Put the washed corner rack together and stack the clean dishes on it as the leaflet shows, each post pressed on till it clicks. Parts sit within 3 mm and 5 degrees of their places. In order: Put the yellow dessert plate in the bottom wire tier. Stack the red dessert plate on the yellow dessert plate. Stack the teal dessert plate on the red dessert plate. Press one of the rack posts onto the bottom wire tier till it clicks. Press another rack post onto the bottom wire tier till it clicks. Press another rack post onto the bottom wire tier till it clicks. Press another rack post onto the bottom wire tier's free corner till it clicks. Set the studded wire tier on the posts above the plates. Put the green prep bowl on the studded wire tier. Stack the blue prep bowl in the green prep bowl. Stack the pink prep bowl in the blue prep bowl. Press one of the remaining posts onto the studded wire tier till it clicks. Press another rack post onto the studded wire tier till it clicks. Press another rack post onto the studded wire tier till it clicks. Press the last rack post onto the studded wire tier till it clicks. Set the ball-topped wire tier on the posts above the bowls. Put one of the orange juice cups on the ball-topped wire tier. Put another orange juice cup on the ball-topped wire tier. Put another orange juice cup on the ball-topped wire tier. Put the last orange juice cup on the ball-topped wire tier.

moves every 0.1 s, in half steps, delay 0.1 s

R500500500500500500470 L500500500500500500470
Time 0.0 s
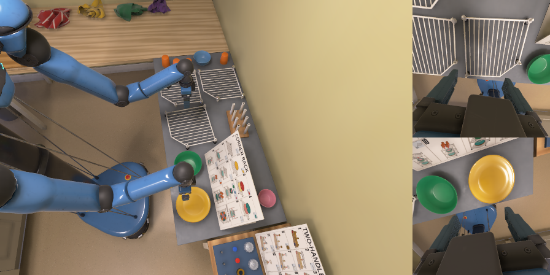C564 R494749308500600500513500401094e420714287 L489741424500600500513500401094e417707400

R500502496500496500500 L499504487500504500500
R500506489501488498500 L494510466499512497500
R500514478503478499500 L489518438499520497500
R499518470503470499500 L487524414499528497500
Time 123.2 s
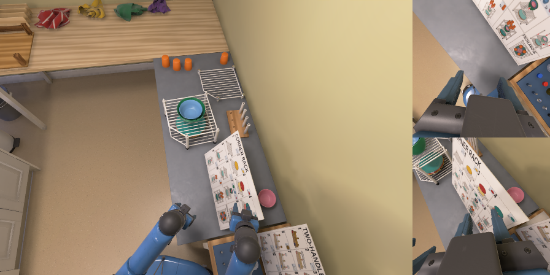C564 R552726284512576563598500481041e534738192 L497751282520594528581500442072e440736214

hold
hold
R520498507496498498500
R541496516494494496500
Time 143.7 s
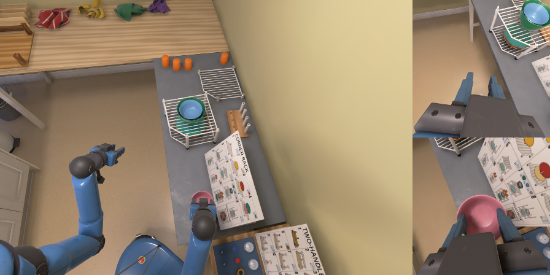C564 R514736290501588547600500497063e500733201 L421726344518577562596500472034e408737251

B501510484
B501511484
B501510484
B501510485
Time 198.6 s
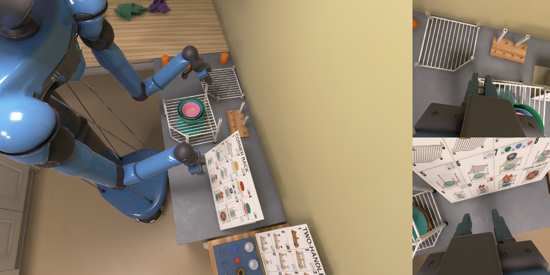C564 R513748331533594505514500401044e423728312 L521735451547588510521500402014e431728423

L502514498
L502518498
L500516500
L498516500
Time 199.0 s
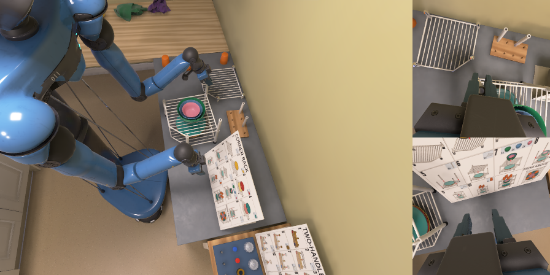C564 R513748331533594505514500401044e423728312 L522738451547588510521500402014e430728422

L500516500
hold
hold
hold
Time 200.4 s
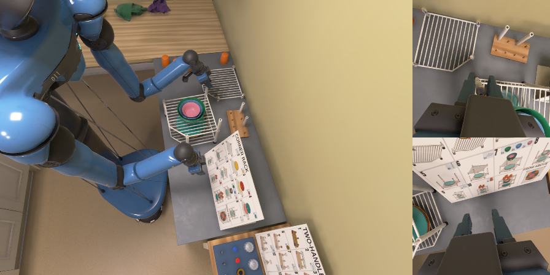C564 R513748331533594505514500401044e423728312 L522741451546588510521500402028e428728421

L500526500
L500528500500500498500
L500526500
L500526502502500498500
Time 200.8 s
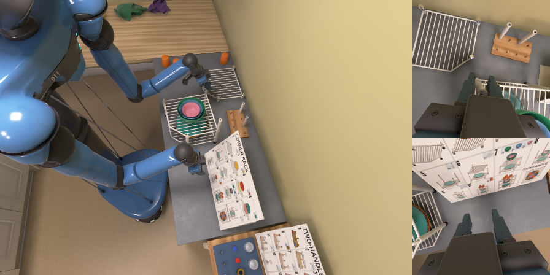C564 R513748331533594505514500401044e423728312 L522747451548587510521500402028e426729420

L500526502
L500524500500500498500
hold
hold
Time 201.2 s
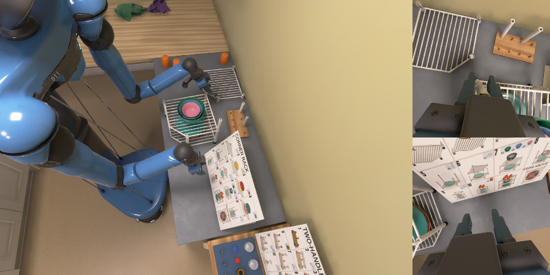C564 R513748331533594505514500401044e423728312 L522752451548587511521500402028e423729419

L500500500
hold
L500500500500500500472
hold
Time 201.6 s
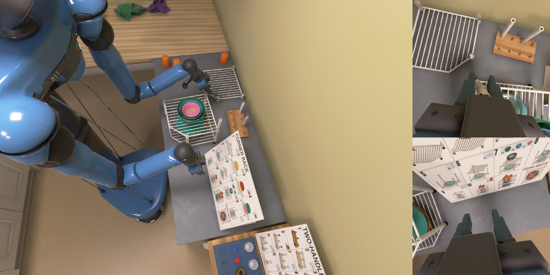C564 R513748331533594505514500401044e423728312 L522753451549587511522500402028e423729419

hold
hold
hold
hold
L498500500
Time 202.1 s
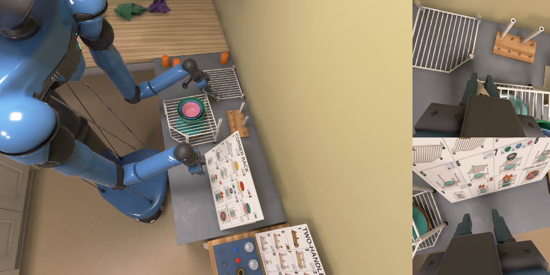C564 R513748331533594505514500401044e423728312 L522753451549587511522500402018e423729419

L498508500
L500516500
L500524500
L500532500
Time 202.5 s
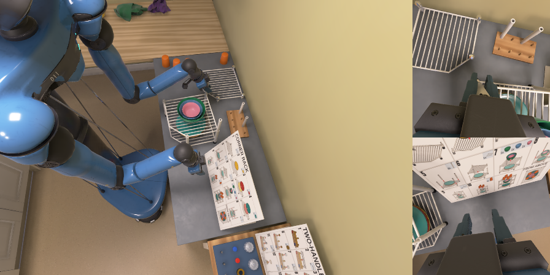C564 R512748331534594505514500401044e423728312 L522753451549586511522500402018e422729419

L498532500
hold
hold
hold
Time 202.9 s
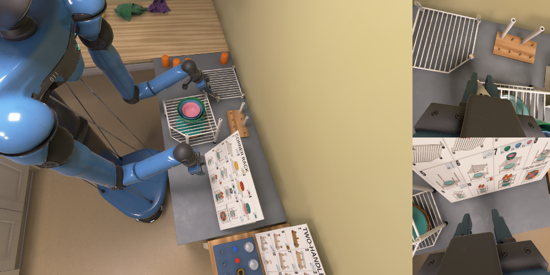C564 R512748331534594505514500401044e423728312 L522754451550586511522500402018e422729419

L498518500
L498510500
L500502500
L500496500
L498494500
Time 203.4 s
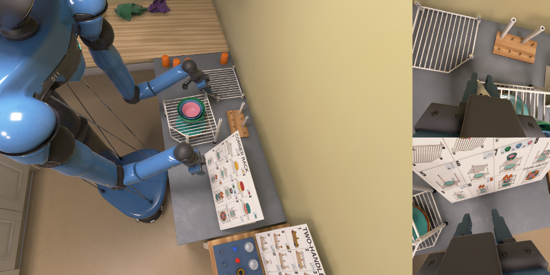C564 R513748331533594505514500401044e423728312 L522754451549586511521500402018e422729419

hold
hold
hold
hold
hold
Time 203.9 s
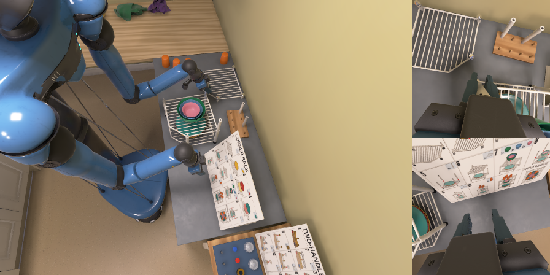C564 R513748331533594505514500401044e424728312 L522754451549586511522500402018e422729419

L498496502
L498494502
hold
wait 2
L498498502498500500514
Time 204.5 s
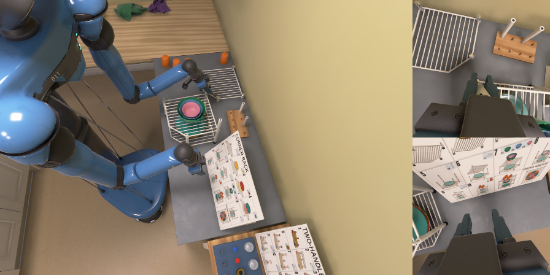C564 R513748331533594505514500401044e423728312 L522753451549586511521501402018e422729419

hold
hold
hold
L500500500500500502500
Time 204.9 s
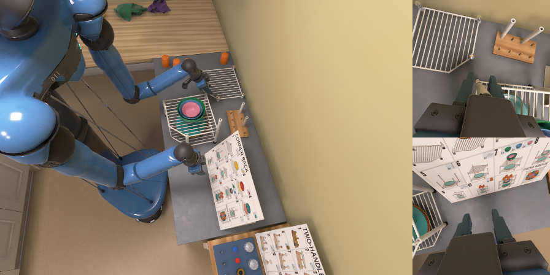C564 R513748331533594505514500401044e423728312 L522753452549586511522500402032e422729419

hold
L500490498
L498470500
L498448500
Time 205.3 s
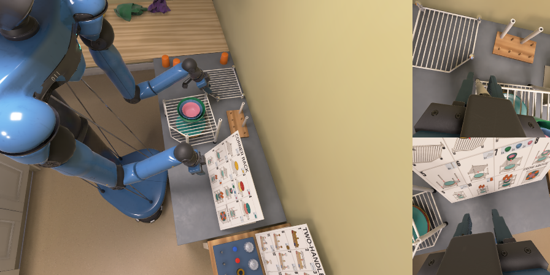C564 R513748331533594505514500401044e423728312 L522751451549587511522500402032e423729419

L500430500
L502424500
L504428503
L510444512500498502500
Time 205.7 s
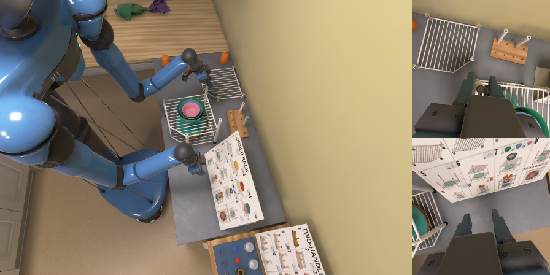C564 R513748331533594505514500401044e423728312 L522736451549587511521500402032e428728421

L519468528499498504500
L532494547497496507503
L543518563496494509500
L550534570498494510500
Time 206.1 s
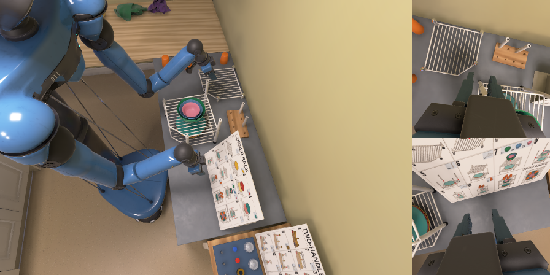C564 R513748331534594505514500401044e423728312 L527731459545589511524500403032e439725427

L550546570498494510500
L546550570498492510500
L544550567498492510500
L540544556499494508500
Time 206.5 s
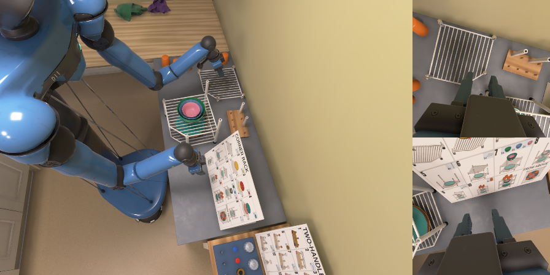C564 R513748331533594505514500401044e423728312 L538741475537592511529500404035e450720434

L531532542499496506500
L517518528499498504500
L506508511
hold
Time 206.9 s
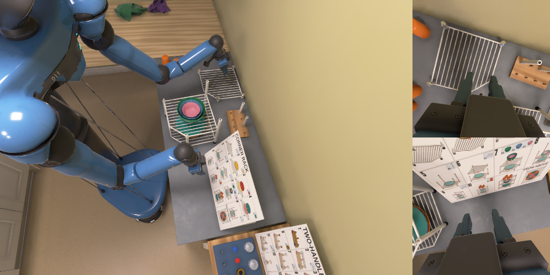C564 R513748331533594505514500401044e423728312 L544748483532594510531500405035e457714440

hold
hold
hold
hold
L502502498
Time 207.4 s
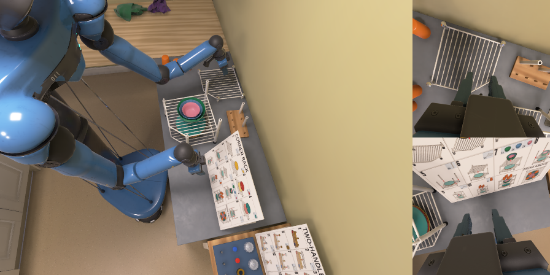C564 R513748331533594505514500401044e423728312 L544748483533594511531500405035e457714440

hold
hold
hold
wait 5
B499500497
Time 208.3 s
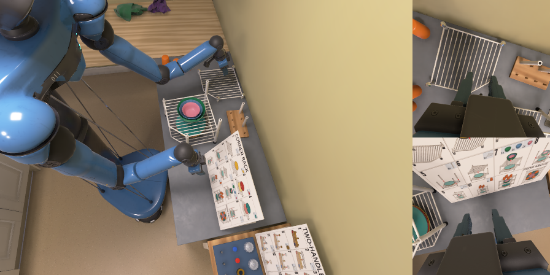C564 R513748331533594505514500401044e423728312 L544748483533594511531500405035e458714440

B496502487
B492504473
B487506459
B484508448
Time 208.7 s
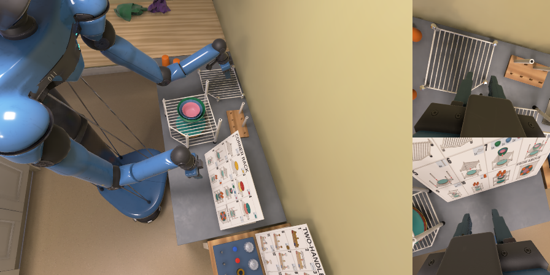C564 R509749325533594503508500400044e419728311 L549748475533594508526500403035e459714438

B481510439
B480511433
B479511430
L500500502 B479511430
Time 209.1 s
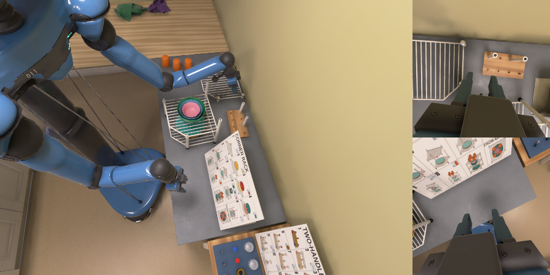C564 R490748308534594496488500401044e402728312 L559748447534594502506500400035e464714429

B480510432
B482509438
B484508447
B487507458
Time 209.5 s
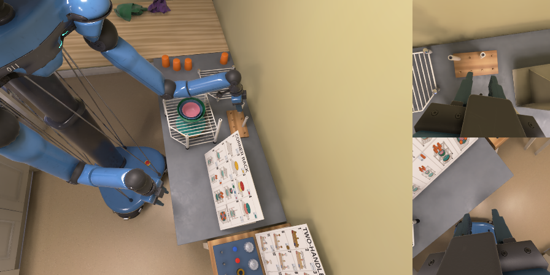C564 R469748294532594490469500405044e382728316 L564748417534594495486500401035e468714418

B492504471
B496502485
hold
hold
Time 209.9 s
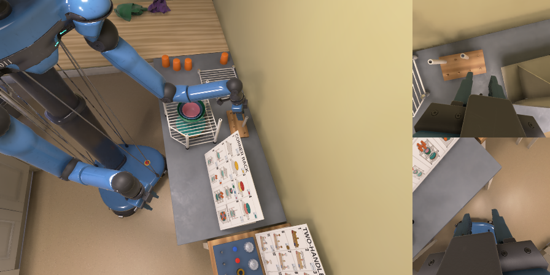C564 R460748290531594487462500408044e374728319 L565748406533594493479500402035e468714412

hold
hold
hold
L510508509499498496500
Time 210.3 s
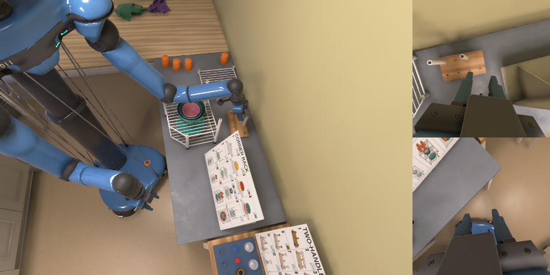C564 R461748290531594487462500408044e374728319 L565748405533594493479500402035e469714412

L523520517500494494500
L537534527498490490500
L549546536499486485500
L553550540498486484500
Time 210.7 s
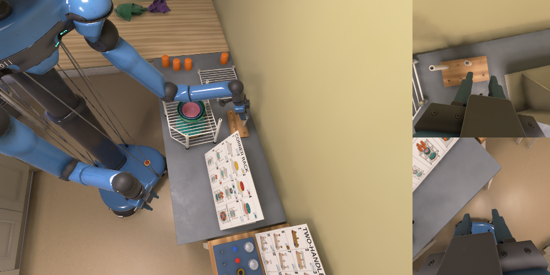C564 R461748290531594487462500408044e374728319 L571754410539592494485500401035e469714414

L550546539498486484500
L539534531500488487500
L526524520498492490500
L512512510
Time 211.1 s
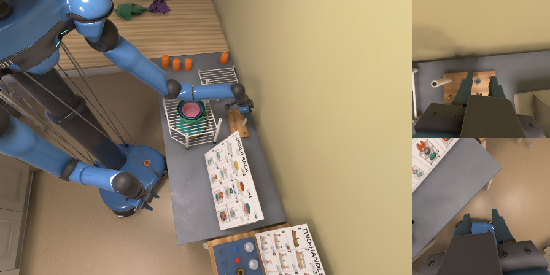C564 R461748290531594487462500408044e374728319 L581763418549587497494500400035e473711416

hold
L501498502
hold
L500502500
L502516499
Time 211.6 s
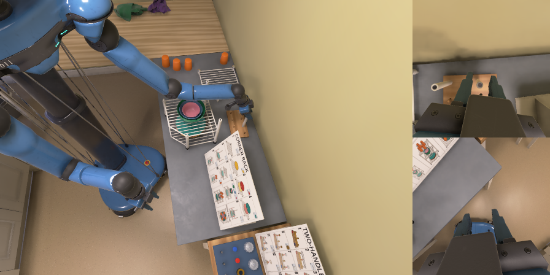C564 R461748290531594487462500408044e374728319 L582764419550587497495500400035e473711417

L504534499502500499500
L502548499
L500558500
L500556500
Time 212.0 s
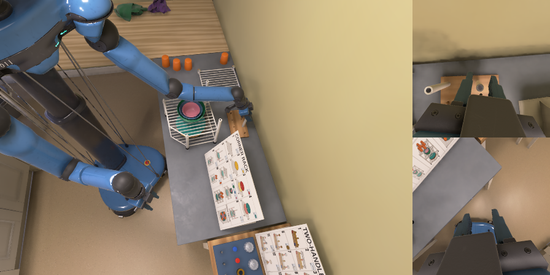C564 R461748290531594487462500408044e374728319 L583771418550586498495500400035e474710416

L500546500
L500534500
L497526499
L497512499
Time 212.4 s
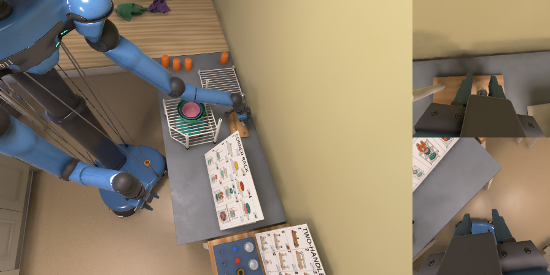C564 R461748290531594487462500408044e374728319 L583782418550586498495500400035e477707416

hold
hold
L500500500500500500465
hold
L501498502
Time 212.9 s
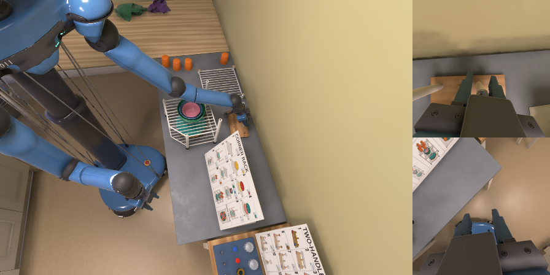C564 R461748290531594487462500408044e374728319 L583784418550586498495500400035e478707416

hold
hold
hold
L500496500
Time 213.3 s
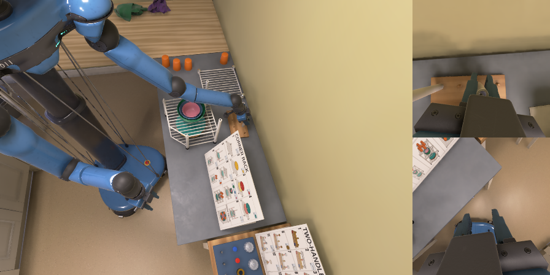C564 R461748290531594487462500408044e374728319 L583784418550586498495500400018e478707417

L500480500
L499462498
L497448499
L494442500
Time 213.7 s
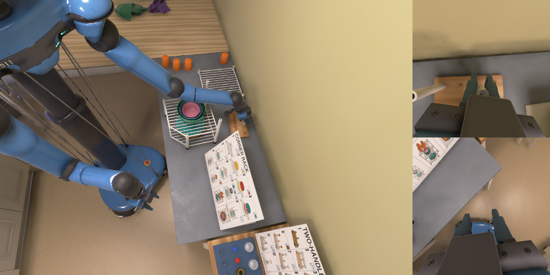C564 R461748290531594487462500408044e374728319 L583778418550586498495500400018e476709416

L478440497
L456442495
L440436492
L431432491
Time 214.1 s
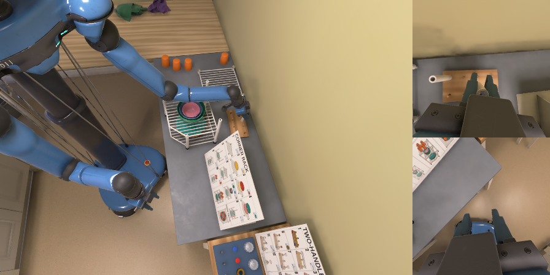C564 R461748290531594487462500408044e374728319 L576765418551586498495501400018e468715416

L426430490
L426430490
L428430490
L428430490
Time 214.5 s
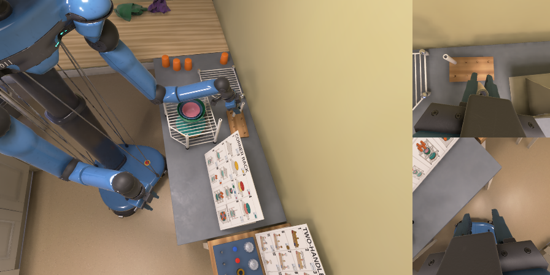C564 R461748290531594487462500408044e374728319 L560749416551586498495501400018e455722415

L428430490
L428430490
L428432490499500503500
L429438487
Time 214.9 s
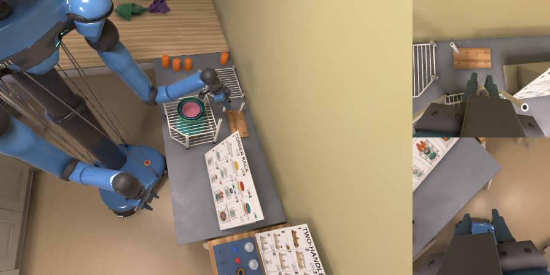C564 R461748290531594487462500408044e374728319 L544733413551586498495500400018e447725414

L434458475
L436480464
L432502448
L428516435
